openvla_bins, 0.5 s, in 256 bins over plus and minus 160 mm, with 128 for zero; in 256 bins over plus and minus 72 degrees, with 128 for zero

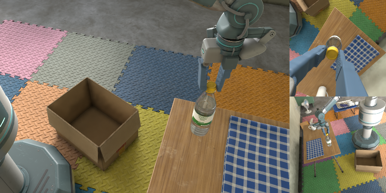R 202 -32 767, -1 66 75, 100 -5 5, 30. Camera 1321, 2 -66 -75

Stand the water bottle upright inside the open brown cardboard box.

57 80 160 128 122 121 0
